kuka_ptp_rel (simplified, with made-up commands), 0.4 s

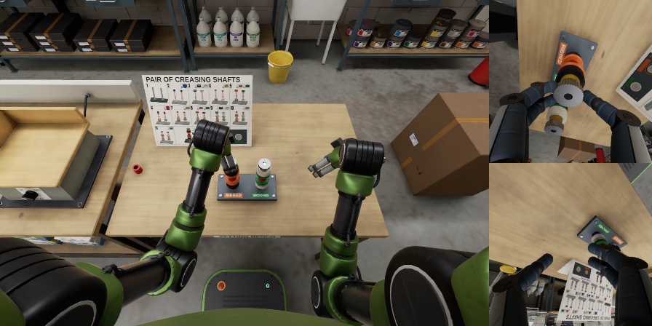R joints 7 -2 140 -12 -94 -136, 470 -252 251, 28 25 -93, -66 75 0, 52, tips 0 -35 145, 12 34 146, -12 34 146. L joints -22 9 121 -12 -93 -147, 503 50 213, -1 -20 -98, 98 21 -5, 34, tips 0 24 144, 12 -27 146, -12 -27 146. Torso joints 706. Base. Head 0 58. Camera 101 -1 857, 52 0 -85, 0 -100 0

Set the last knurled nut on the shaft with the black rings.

R: GRIP(52.9)
L: PTP_REL {A1 0.23, A2 -0.02, A3 0.18, A4 1.15, A5 0.27, A6 -1.60}
L: GRIP(19.8)
